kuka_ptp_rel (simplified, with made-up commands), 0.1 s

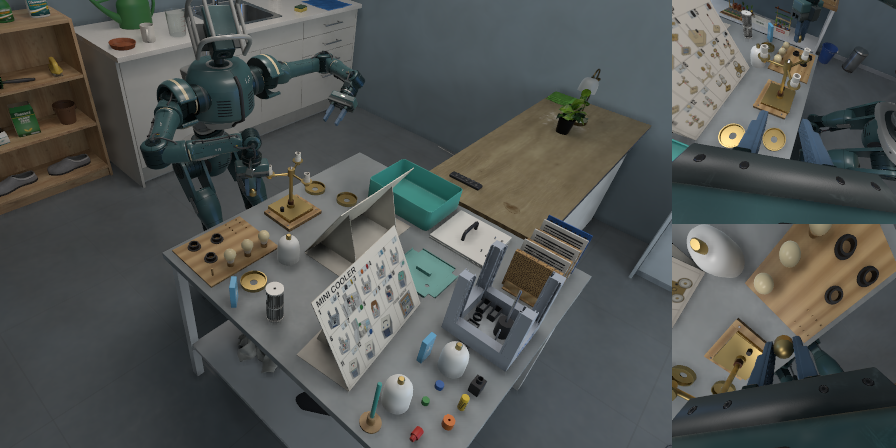R joints 85 47 -81 106 89 -97 -89, 446 -198 203, -2 0 -100, -53 -85 1, 25. L joints 77 87 -70 111 -40 67 -63, 395 263 309, 13 -81 -57, -99 -17 1, 45. Torso joints 367. Base. Camera 1527 -1063 1193, -48 61 -63, 74 67 8

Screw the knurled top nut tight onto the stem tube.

R: PTP_REL {A1 1.23, A2 -2.06, A3 0.54, A4 -0.59, A5 1.02, A6 -1.10, A7 -6.66}
R: GRIP(0.0)
L: PTP_REL {A1 -0.05, A2 -0.06, A3 -0.04, A4 -0.07, A5 -0.01, A6 -0.03, A7 -0.06}
